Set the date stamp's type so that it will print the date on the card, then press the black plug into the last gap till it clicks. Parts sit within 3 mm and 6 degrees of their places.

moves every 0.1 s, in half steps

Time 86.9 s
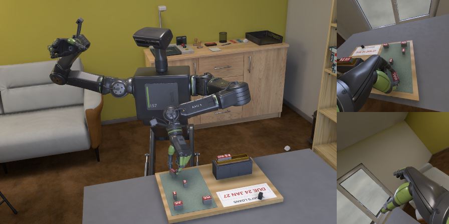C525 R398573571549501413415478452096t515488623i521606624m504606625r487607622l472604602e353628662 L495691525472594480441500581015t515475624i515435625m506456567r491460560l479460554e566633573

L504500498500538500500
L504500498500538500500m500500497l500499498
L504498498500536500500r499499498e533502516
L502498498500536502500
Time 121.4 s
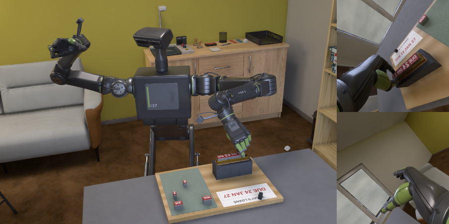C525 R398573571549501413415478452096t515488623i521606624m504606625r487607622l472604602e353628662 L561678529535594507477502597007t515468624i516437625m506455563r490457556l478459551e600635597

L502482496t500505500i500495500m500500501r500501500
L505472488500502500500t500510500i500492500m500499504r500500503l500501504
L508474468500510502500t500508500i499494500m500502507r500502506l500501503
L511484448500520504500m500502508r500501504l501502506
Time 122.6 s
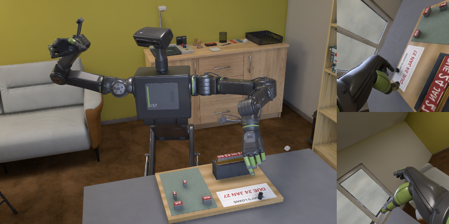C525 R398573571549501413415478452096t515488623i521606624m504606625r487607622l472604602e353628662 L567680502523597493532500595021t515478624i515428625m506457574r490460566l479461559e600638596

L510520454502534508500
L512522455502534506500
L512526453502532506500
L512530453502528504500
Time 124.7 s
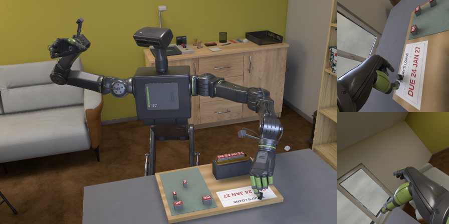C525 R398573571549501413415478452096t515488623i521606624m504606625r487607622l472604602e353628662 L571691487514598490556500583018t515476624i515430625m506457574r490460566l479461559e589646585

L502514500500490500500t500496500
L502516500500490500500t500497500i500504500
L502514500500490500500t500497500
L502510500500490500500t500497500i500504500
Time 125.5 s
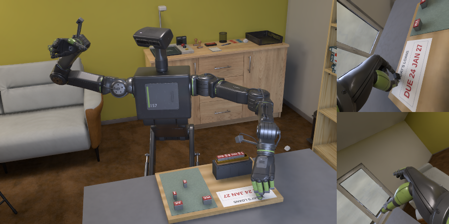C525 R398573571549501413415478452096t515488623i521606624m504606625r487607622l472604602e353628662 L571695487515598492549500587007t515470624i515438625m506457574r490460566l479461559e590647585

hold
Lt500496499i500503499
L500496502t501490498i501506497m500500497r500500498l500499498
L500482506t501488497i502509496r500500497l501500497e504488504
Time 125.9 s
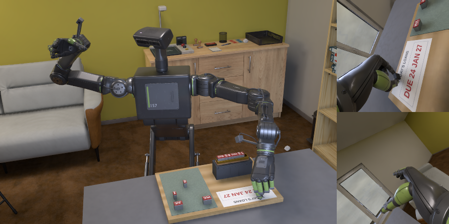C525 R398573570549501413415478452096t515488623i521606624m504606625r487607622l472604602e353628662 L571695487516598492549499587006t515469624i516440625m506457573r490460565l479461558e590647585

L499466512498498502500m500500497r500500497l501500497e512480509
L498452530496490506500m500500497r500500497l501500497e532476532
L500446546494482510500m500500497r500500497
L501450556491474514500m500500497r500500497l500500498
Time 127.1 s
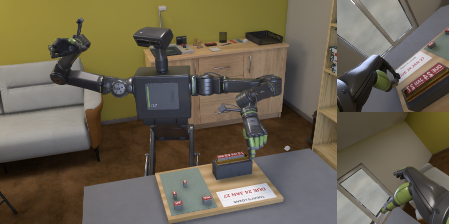C525 R398573571549501413415478452096t515488623i521606624m504606625r487607622l472604602e353628662 L569673520503596471491529595006t515469624i516440624m507456563r490459556l478459551e612643616

L495478568488476507500
L497486556492484504500m500499500r500498499
L496494540
L497500520
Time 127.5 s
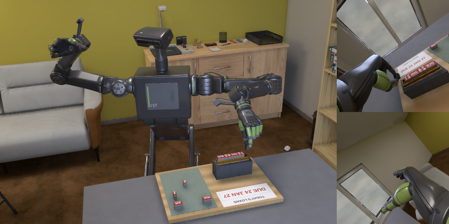C525 R398573571549501413415478452096t515488623i521606624m504606625r487607622l472604602e353628662 L568670531504594465482535592006t515469624i516440624m507455563r490457556l478459551e615645624

L500500506502500500500
hold
L500500498
hold
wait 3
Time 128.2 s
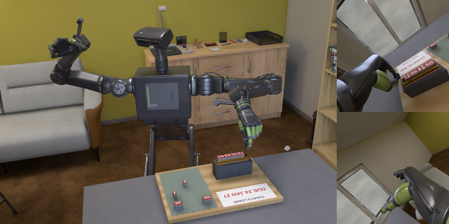C525 R398573571549501413415478452096t515488623i521606624m504606625r487607622l472604602e353628662 L568670531504594466482534592006t515469624i516440624m507455563r490457556l478459551e615645625

L500500498
L498500498
hold
hold
L500500500
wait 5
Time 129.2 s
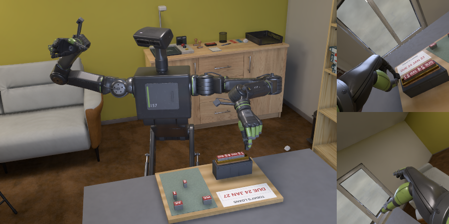C525 R398573571549501413415478452096t515488623i521606624m504606625r487607622l472604602e353628662 L568670531504594466482534592006t515469624i516440624m507455563r490457556l478459551e615645624

L500514498502494504500
L498526498502490506500
L494524500502492504500
L492514500
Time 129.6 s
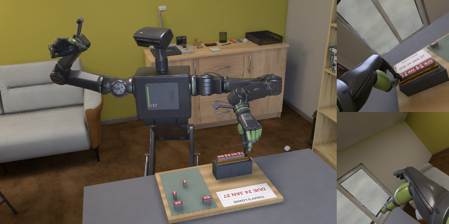C525 R398573571549501413415478452096t515488623i521606624m504606625r487607622l472604602e353628662 L567675531502594467476532592006t515469624i516440624m507455563r490457556l478459551e615645623

L494510498
L496508500
L498506504502500502500
L500502508506500502500
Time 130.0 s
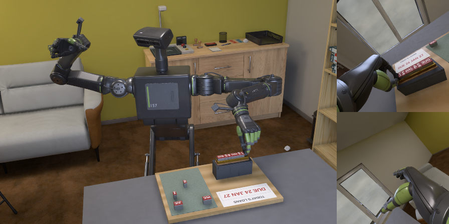C525 R398573571549501413415478452096t515488623i521606624m504606625r487607622l472604602e353628662 L566676531502595468476532592006t515469624i516440624m507455563r490457556l478459551e615646623

L500500504518500501500
L500500494528498501500e488478469
L499504490532498498500
L501506490532498494500
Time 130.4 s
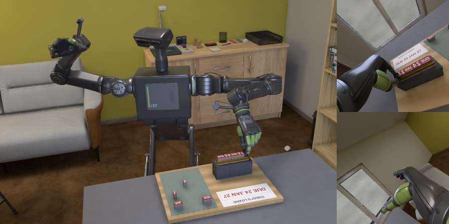C525 R398573571549501413415478452096t515488623i521606624m504606625r487607622l472604602e353628662 L566677531502599485475515595006t515468623i516440625m507455563r490457556l478459551e612642617

L499510488531498488500
L499510488527498485500t502492498i501509498
L498504492517500489500
hold
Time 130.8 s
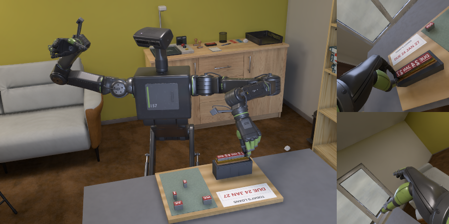C525 R398573571549501413415478452096t515488623i521606624m504606625r487607622l472604602e353628662 L566679530510599504474499597006t516468624i516440625m507455563r490457556l478459551e608639608

hold
Lt501491498i501510497
Lt501493499i501508498
Lt500498499i500502499
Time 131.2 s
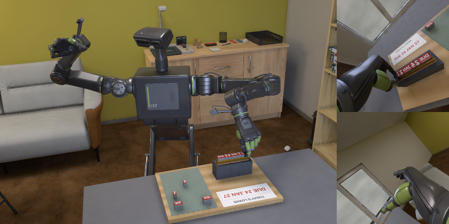C525 R398573571549501413415478452096t515488623i521606624m504606625r487607622l472604602e353628662 L567679530511599504474499597006t516469624i516440625m507455563r490457556l478459551e607639607

L500498500t500501500i500499500
L500496500t500503500i500497500
L500492500t500504500i500495500
L500482500496500500500
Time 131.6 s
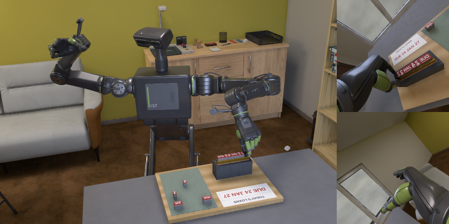C525 R398573571549501413415478452096t515488623i521606624m504606625r487607622l472604602e353628662 L566678530511599504474499597012t516472624i516436625m507455563r490457556l478459551e607639607

L500474502492502502500i500496500m500502503r500502504l500500502
L500476506486504501500t499501500m500502507l500501503
L500486506482504501500t499501500i499498500m500502508r500502507l501502506
L502494506482504503500m500500506r500500504
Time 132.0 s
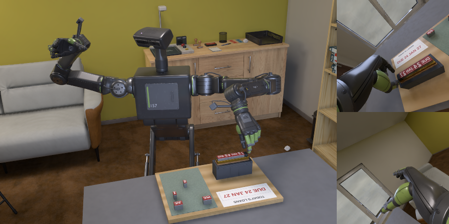C525 R398573571549501413415478452096t515488623i521606624m504606625r487607622l472604602e353628662 L566674530510599492477510597014t515474624i515432625m507457570r490459562l479460556e609639611

L500498506482504503500m500500502r500500504l500500503
L500500508482504501500m500500502l500500502
L500500508482504501500m500500502r500500502l500500502
L500500506482504503500
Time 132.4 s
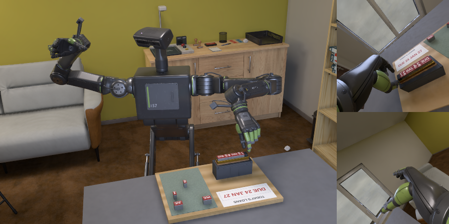C525 R398573571549501413415478452096t515488623i521606624m504606625r487607622l472604602e353628662 L566674531508597478479523595015t515474624i515432625m507457573r490459565l478461559e612642617

L498500506482504503500m500499502r500501501
L500500506484502501500r500501501
L500498504488502501500
hold
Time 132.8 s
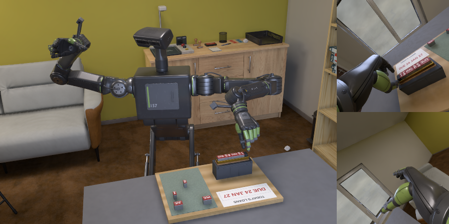C525 R398573571549501413415478452096t515488623i521606624m504606625r487607622l472604602e353628662 L566673532506595468481533593015t515474624i515432625m507456574r490460566l478461559e614644622

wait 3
L500500500
hold
hold
Lt504499501i500496501m499500501
Lt528486498i499479500m499498517r500501505l500500501
Lt547466485i503451491m497473544r498491535l500500517
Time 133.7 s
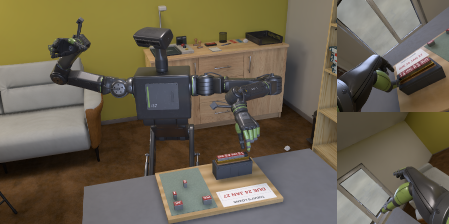C525 R398573571549501413415478452096t515488623i521606624m504606625r487607622l472604602e353628662 L566674532506595468481532593016t524471625i515424626m506457579r490460567l478461559e614644622

Lt545449468i508438477m496421544r493449554l493478541
Lt519442457i510454476m499395507r493405530l483435536
Lt494454463i508477484r495413499l479424509
Lt487474480i505491492r499452482l488443485
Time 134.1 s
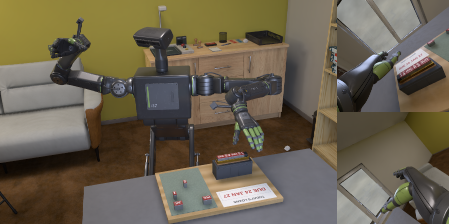C525 R398573571549501413415478452096t515488623i521606624m504606625r487607622l472604602e353628662 L566674532506595468481532593034t567407581i524362603m504354611r483375613l462403603e614644622

Lt492492495i501500500m501495494l497478486
Lt498507507i494522517m500522515r501506504
Lt494521513i491554528m499573518r502543516l502517510
Lt483535511i493578520m501599483r505585497l510559511
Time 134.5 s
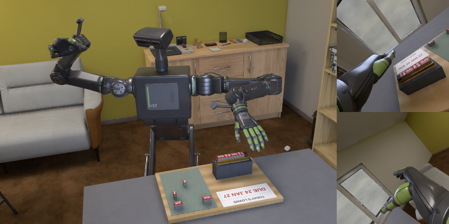C525 R398573571549501413415478452096t515488623i521606624m504606625r487607622l472604602e353628662 L566674532506595468481532593010t556407584i520383619m504380623r484378614l460385592e614644622

Lt471543500i498568506m503576454r506582460l517576482
Lt473536493m502532455r505548451l514556459
Li501514497m501506480l510520466
Lt492509497i500505499m500501494
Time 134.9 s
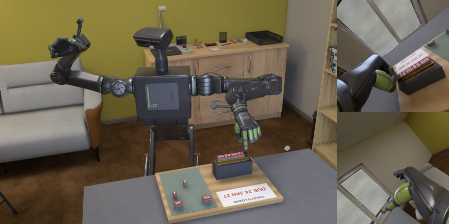C525 R398573571549501413415478452096t515488623i521606624m504606625r487607622l472604602e353628662 L566674532506595468481532593000t527453584i517449626m506456577r490460572l477462565e614644622

Lt497502498i500503499r501500494l501500495
L500502500t498502499i500502499
L498508500t497502498m500500499
L498512500r500500499
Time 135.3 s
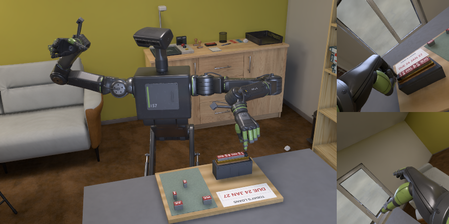C525 R398573571549501413415478452096t515488623i521606624m504606625r487607622l472604602e353628662 L566674532506595468481532593000t522456581i517452624m506457575r491460567l478462560e614645622

L500512498
L502512498
L502516500
L502520502i499497501
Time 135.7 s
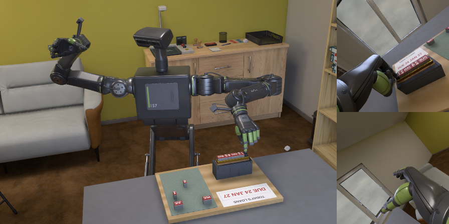C525 R398573571549501413415478452096t515488623i521606624m504606625r487607622l472604602e353628662 L566676532506594467481533592000t521456580i517452624m506457574r490460566l478462560e614645623

L506528500
L508538498i499498501
L510544499
L510548499i500501500
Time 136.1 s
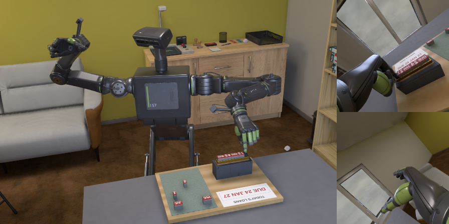C525 R397573572549501413415478452096t515488623i521606624m504606625r487607622l472604602e353628662 L566677532506593465482536592000t521456580i517450625m506457574r490460566l478462560e615646624

L510546497i500503499
hold
hold
Li500503499
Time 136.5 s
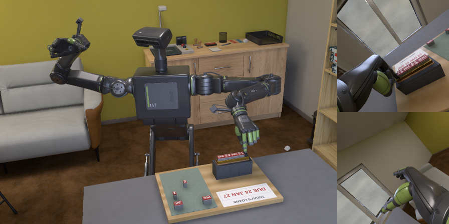C525 R397573572549501413415478452096t515488623i521606624m504606625r487607622l472604602e353627662 L566677532506593464482536591000t521456580i517452625m506457574r490460566l478462560e615646624

L508536498
L504518498510498499500
L502500496
L500484496
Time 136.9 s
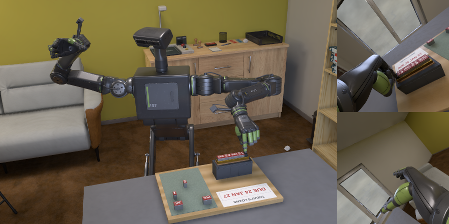C525 R398573571549501413415478452096t515488623i521606624m504606625r487607622l472604602e353628662 L566677532506594467481533592000t521456580i517453624m506457574r490460566l478462560e615646623

L500476500
Li500499500
hold
L500498500
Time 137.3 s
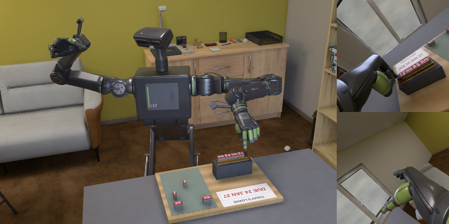C525 R398573571549501413415478452096t515488623i521606624m504606625r487607622l472604602e353628662 L566674532507595468481533593000t521456580i518455624m506457574r490460566l478462560e614645622

hold
Lt500499500i500498501
hold
hold
L500482500i499498501
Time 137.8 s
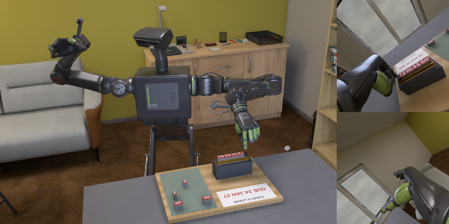C525 R398573571549501413415478452096t515488623i521606624m504606625r487607622l472604602e353628662 L566674532507595468481532593000t521456580i518453624m506457574r490460566l478462560e614645622

L500462502
L495442514
L492432530
L489438550
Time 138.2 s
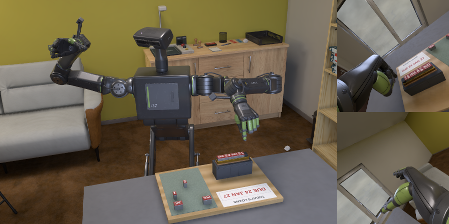C525 R398573571549501413415478452096t515488623i521606624m504606625r487607622l472604602e353628662 L565662535506595468481533593000t521456580i517453624m506457574r490460566l478462560e614643622

L487450559
L489464552
L492476536
L495488518
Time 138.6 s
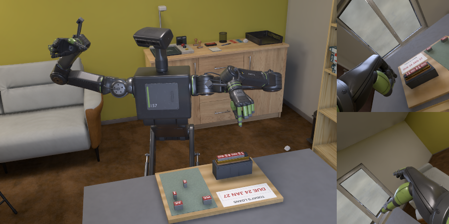C525 R398573571549501413415478452096t515488623i521606624m504606625r487607622l472604602e353628662 L563654546506594468481533593000t521456580i517453624m506457574r490460566l478462560e615642625

hold
hold
hold
hold
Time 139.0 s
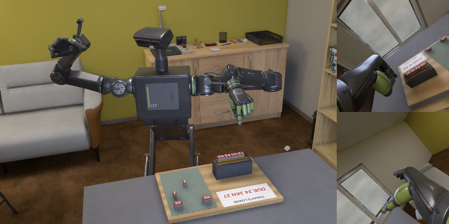C525 R398573571549501413415478452096t515488623i521606624m504606625r487607622l472604602e353628662 L562654546506595468481532593000t521456580i517453624m506457574r490460566l478462560e615642625

hold
hold
hold
hold
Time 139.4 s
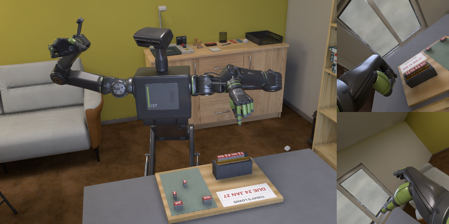C525 R398573571549501413415478452096t515488623i521606624m504606625r487607622l472604602e353628662 L562654546506595468481532593000t521456580i517453624m506457574r490460566l478462560e615642625

hold
hold
hold
hold
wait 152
done
